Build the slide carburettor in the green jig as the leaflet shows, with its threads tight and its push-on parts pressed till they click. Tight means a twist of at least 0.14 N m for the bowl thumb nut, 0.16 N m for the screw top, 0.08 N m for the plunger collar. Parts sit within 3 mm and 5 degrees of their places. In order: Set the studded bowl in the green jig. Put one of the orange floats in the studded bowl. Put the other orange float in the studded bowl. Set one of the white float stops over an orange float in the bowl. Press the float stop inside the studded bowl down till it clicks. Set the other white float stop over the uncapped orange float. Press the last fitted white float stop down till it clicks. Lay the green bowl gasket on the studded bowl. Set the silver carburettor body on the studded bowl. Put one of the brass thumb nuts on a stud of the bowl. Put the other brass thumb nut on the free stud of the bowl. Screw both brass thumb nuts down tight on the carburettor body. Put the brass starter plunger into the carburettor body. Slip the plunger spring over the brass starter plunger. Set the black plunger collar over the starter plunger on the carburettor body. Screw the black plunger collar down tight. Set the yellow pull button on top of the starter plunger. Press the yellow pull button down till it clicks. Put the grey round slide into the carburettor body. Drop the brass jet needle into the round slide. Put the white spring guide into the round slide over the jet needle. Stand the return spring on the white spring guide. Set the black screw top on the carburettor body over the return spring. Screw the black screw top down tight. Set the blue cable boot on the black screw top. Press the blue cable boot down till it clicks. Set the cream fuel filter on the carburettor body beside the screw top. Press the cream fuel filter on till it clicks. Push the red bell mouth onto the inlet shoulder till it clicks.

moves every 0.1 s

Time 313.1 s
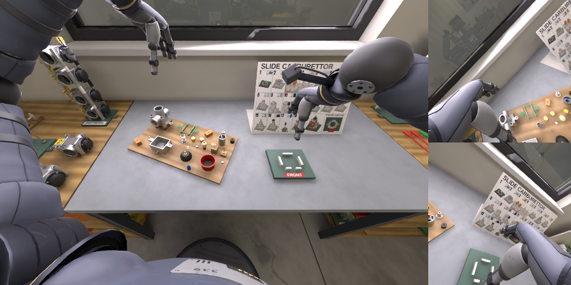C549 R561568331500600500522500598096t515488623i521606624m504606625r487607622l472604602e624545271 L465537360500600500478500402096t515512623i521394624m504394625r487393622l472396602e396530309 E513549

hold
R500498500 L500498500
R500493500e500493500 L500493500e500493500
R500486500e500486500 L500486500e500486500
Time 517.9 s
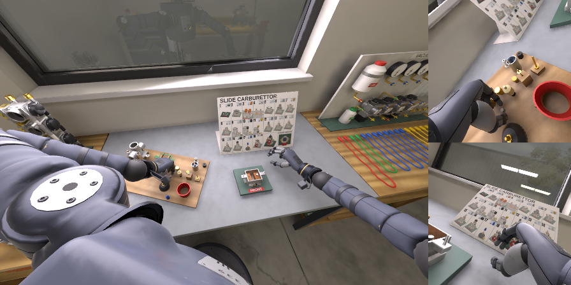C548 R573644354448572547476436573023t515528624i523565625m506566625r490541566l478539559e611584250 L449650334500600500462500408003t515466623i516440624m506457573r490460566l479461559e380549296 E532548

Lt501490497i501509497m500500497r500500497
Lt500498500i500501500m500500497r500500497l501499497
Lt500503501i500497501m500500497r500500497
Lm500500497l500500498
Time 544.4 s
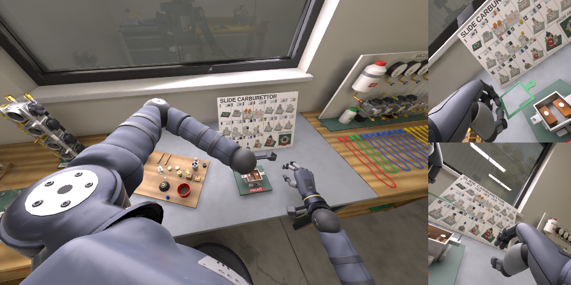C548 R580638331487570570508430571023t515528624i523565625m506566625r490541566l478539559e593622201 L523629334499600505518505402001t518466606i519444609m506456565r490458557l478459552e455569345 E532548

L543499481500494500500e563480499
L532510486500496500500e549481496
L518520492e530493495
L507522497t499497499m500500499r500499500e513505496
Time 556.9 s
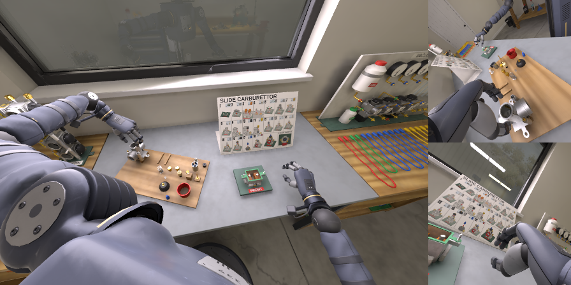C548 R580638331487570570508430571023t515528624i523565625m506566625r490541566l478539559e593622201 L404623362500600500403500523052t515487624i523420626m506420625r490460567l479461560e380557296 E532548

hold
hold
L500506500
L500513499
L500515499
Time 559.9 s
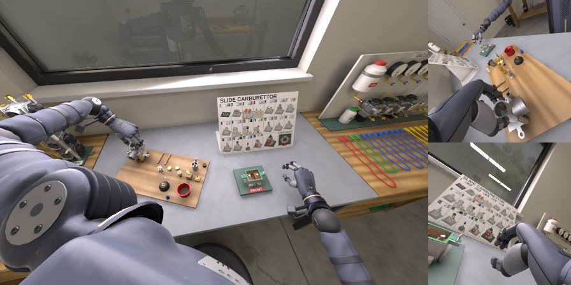C548 R580638331487570570508430571023t515528624i523565625m506566625r490541566l478539559e593622201 L404629362500600500403500523030t515476624i525432625m505432625r490459558l479460553e381556297 E532548

L501479500
L503475499m500520492r500499499l500499499
L507471498
L518474496500499500500
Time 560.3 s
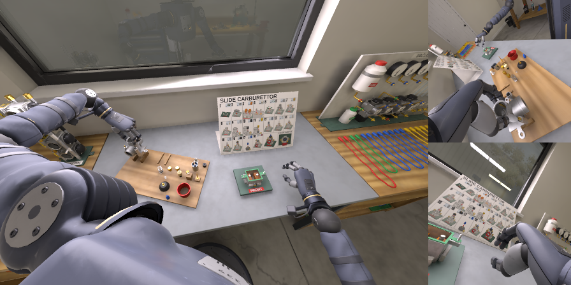C548 R580638331487570570508430571023t515528624i523565625m506566625r490541566l478539559e593622201 L405618362500600500403500523030t515476624i525432625m505431625r490458557l478459551e380558294 E532548

L534481492500497500500r499499499
L546489489499496500500
L553493488499495500500e499503496
L555495488500495500500e500503499
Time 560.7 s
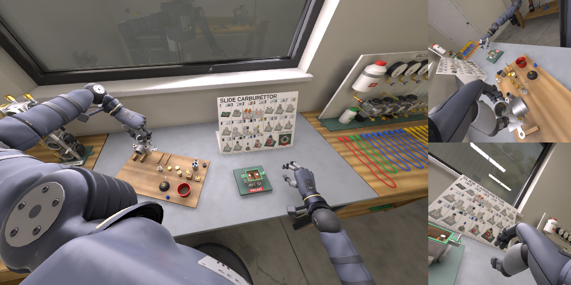C548 R580638331487570570508430571023t515528624i523565625m506566625r490541566l478539559e593622201 L423613358499600499402499518030t515476624i525432625m505431625r490458556l478459551e379558291 E532548

L555495487500496499500e500501500
L554496486500496499500
L555496487500495499500
L555496488500495499500
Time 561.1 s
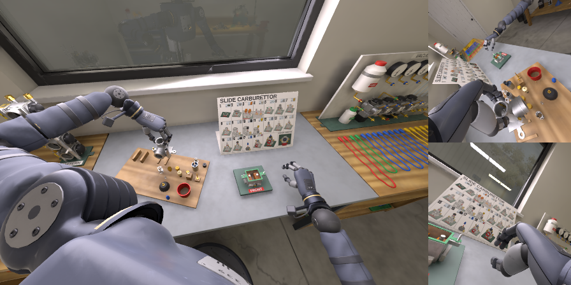C548 R580638331487570570508430571023t515528624i523565625m506566625r490541566l478539559e593622201 L443612353499600500401500512030t515476624i525432625m505431625r490458556l478459551e379558293 E532548

L555496488500496500500
L555496487500496500500
L555496487500496499500
L554495487500496499500
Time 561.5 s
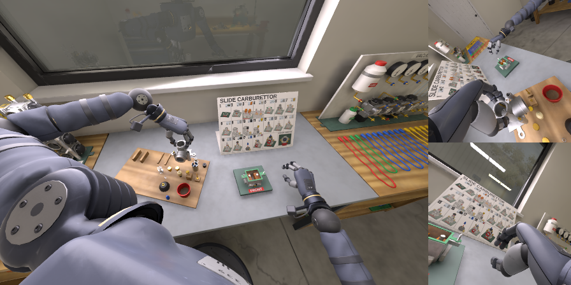C548 R580638331487570570508430571023t515528624i523565625m506566625r490541566l478539559e593622201 L469610347499600499400499505030t515476624i525432625m505431625r490458556l478459551e384554303 E532548

L554495488500495499500
L554496488500495499500
L555496488500496500500
L555495487500496500500e536485538
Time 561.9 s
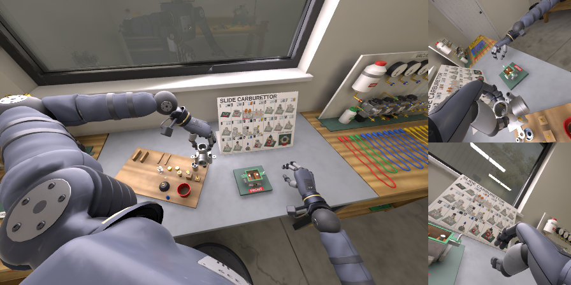C548 R580638331487570570508430571023t515528624i523565625m506566625r490541566l478539559e593622201 L492609342499600499400499499030t515476624i525432625m505431625r490458556l478459551e394550319 E532548

L555495487501495499500
L554495488501495499500
L554496487500495500500
L554496488500495500500e552485530
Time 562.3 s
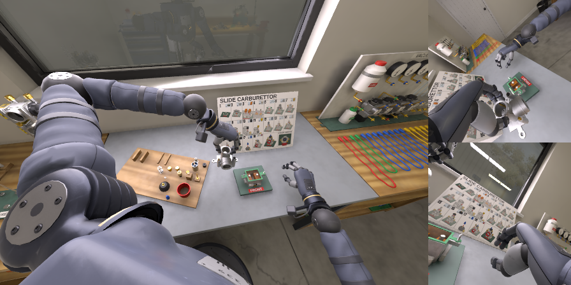C548 R580638331487570570508430571023t515528624i523565625m506566625r490541566l478539559e593622201 L515608337499600500400499492030t515476624i525432625m505431625r490458556l478459551e413544334 E532548

L554495488500495499500
L554496488500496499500
L552500487500495500500i496523492
L542508490500496500500
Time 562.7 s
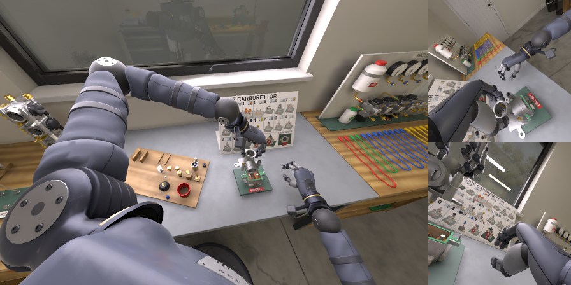C548 R580638331487570570508430571023t515528624i523565625m506566625r490541566l478539559e593622201 L538607332499600500401499486030t515476624i525432625m505431625r490458556l478459551e438540344 E532548

L526520494
L511525498500499499500e515512504
L502521500
L499512500
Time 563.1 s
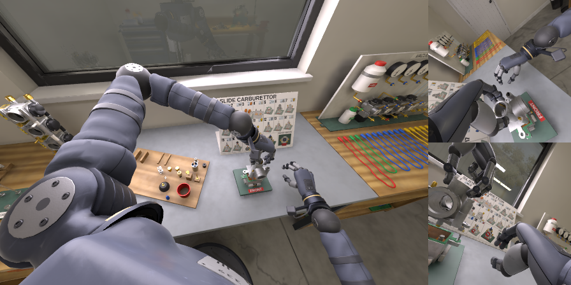C548 R580638331487570570508430571023t515528624i523565625m506566625r490541566l478539559e592622201 L546617330500600500401500484030t515476624i524432625m505432625r490458556l478459551e447545346 E532548

L499505499
hold
L499499500
hold
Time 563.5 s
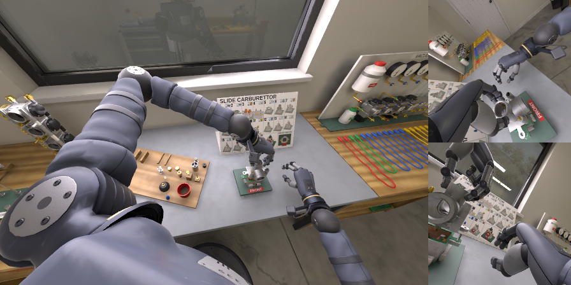C548 R580639331487570570508430571023t515528624i523565625m506566625r490541566l478539559e592622201 L545618330500600500401500484030t515476624i524432625m505432625r490458556l478459551e447546346 E532548

L499500500499500500500
L499501501498501499500
L499503501497501499500
L499505500
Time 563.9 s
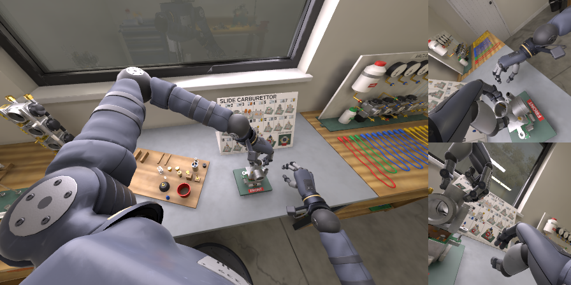C548 R580639331487570570508430571023t515528624i523565625m506566625r490541566l478539559e592622201 L545619330501600498401500485030t515476624i524432625m505432625r490458556l478459551e446547346 E532548

L500506500
L500507500
L500508499
L500508499
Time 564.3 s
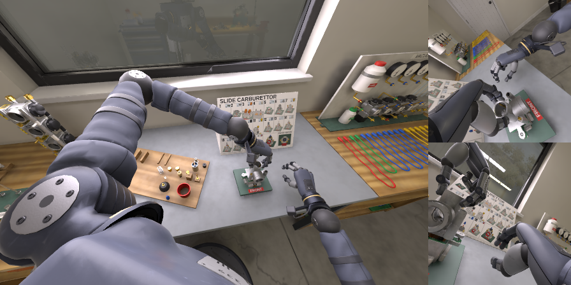C548 R580639331487570570508430571023t515528624i523565625m506566625r490541566l478539559e592622201 L545623330501600497401500485030t515476624i524432625m505432625r490458556l478459551e446549346 E532548

L500505500
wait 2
L500500499t503468489i497518495m500515495
Lt501489498i499506499m500505499
Lt500501500i500499500m500499500
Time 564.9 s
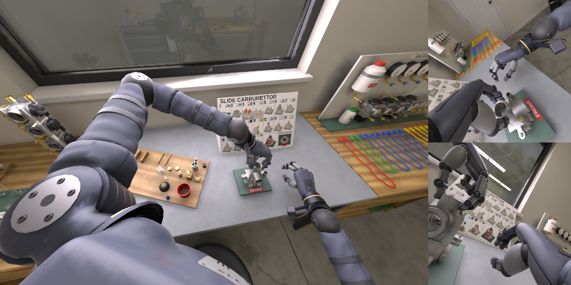C548 R580639331487570570508430571023t515528624i523565625m506566625r490541566l478539559e593622201 L545624330501600497401500485030t515477624i523431626m505431625r490458556l478459551e447550346 E532548

Lt500502500i500498500m500498500
Lt500503500i500497500m500497500
Lt500503500i500496500m500496500
Lt500508500i500492500m500492500r500500503l500500503
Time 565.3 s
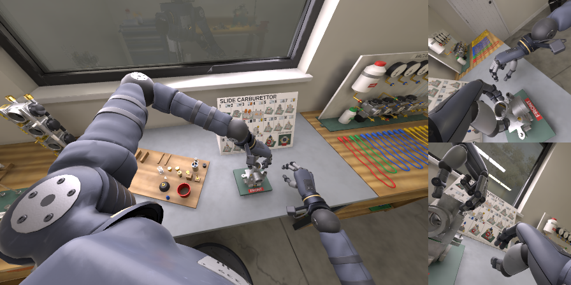C548 R580639331487570570508430571023t515528624i523565625m506566625r490541566l478539559e593622201 L545624330501600497401500485038t515480624i524428626m505428626r490458556l478459551e447550346 E532548

Lt500505500i500495500m501495500r500501504l500501503
Lt500502500r500502507l501502506
Lr500501504
Lr500500504l500500503
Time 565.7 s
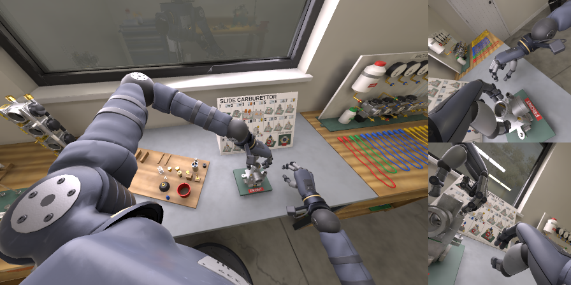C548 R580639331487570570508430571023t515528624i523565625m506566625r490541566l478539559e593622201 L545624330501600497401500485047t515485624i524423626m506422626r490459562l478461557e447550346 E532548

Lt500499500r500500502l500500502
Lr500500502
L500496500r500500502
L500492500l501500501
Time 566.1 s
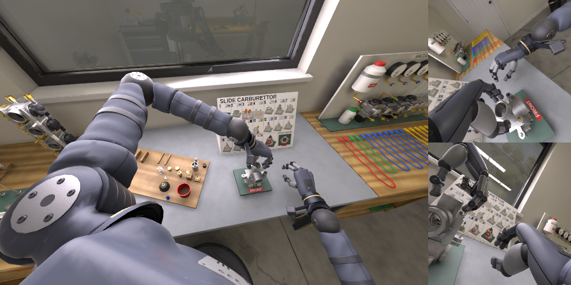C548 R580639331487570570508430571023t515528624i523565625m506566625r490541566l478539559e593622201 L545624330501600497401500485046t515484624i524423626m506422626r490459565l478461559e447550346 E532548

L500489500r500501501
L500487500
L500491500
hold
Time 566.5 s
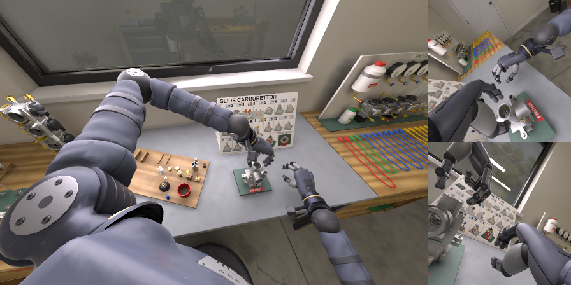C548 R580638331487570570508430571023t515528624i523565625m506566625r490541566l478539559e593622201 L545619330501600497401500485046t515484624i524423626m506422626r490460566l479461559e446547346 E532548

hold
L500498500
L500496500
hold
hold
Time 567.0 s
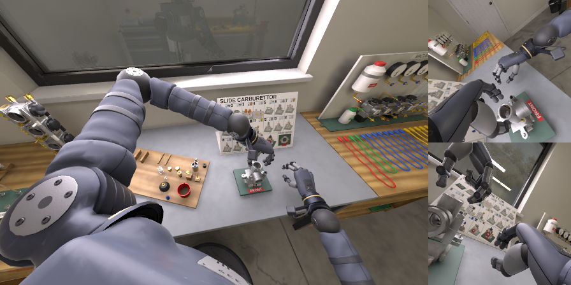C548 R580639331487570570508430571023t515528624i523565625m506566625r490541566l478539559e593622201 L545618330501600497401500485046t515484624i524423626m506422626r490460566l479461559e446547346 E532548

hold
L499491500t500491500i500507500m500506500e500491499
L497482500t500490500
L488480502500498500500t500495500i500507500m500506500
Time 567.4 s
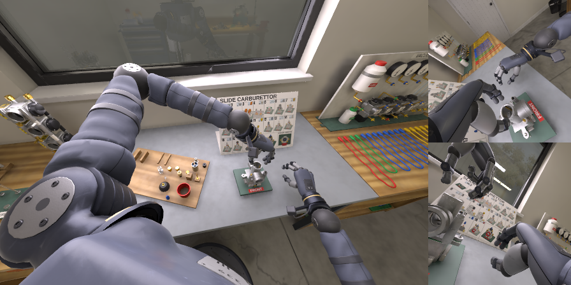C548 R580638331487570570508430571023t515528624i523565625m506566625r490541566l478539559e593622201 L545615330501600497401501485039t515480625i524426626m506425626r490460566l479461559e445543345 E532548

L477485503500496501500t500496500i500505500m500506500
L463498505500494501500t501488497i499508498m500507498r500500499l500500499
L453511507500492500500t500498500i500502500m500503500r501500500l500501500
L448518508500491500500r500500501
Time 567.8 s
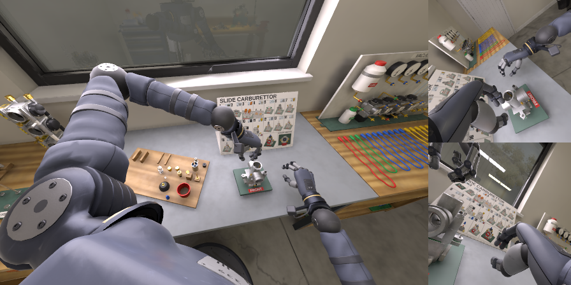C548 R580638331487570570508430571023t515528624i523565625m506566625r490541566l478539559e593622201 L531613332501600497403500477020t516469623i523435625m506434625r490460565l479461559e430544342 E532548

L447518508500491500500r500500501l500500501e449512478
L448517507501491501500i500499500e451508475
L449517507501491501500
L449518507500491501500
